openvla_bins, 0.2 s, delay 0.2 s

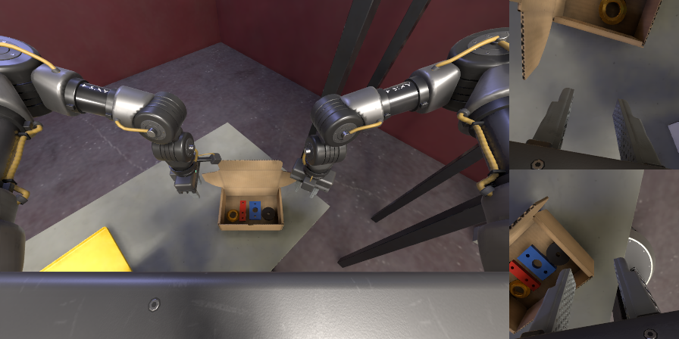R 162 69 610, 0 56 83, 89 37 -25, 40. L -188 62 614, 0 56 83, 4 83 -56, 40. Base. Head 0 56. Camera 767, 0 -56 -83

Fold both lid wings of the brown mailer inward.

126 117 128 129 89 67 93 128 126 126 128 128 128 94 128 128 128 128 128
